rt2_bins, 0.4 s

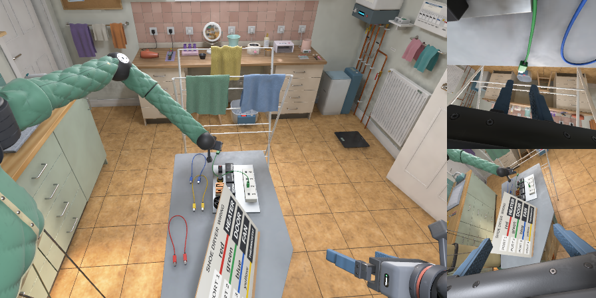R 889 -224 1359, -18 75 -64, 95 -4 -31, 110. L 765 702 921, 34 62 -71, -87 48 0, 30. Base. Camera 582 -429 1837, 15 76 -63, 98 -19 1

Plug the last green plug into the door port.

0 128 128 128 128 128 128 0 136 139 108 130 127 126 186 128 128 128
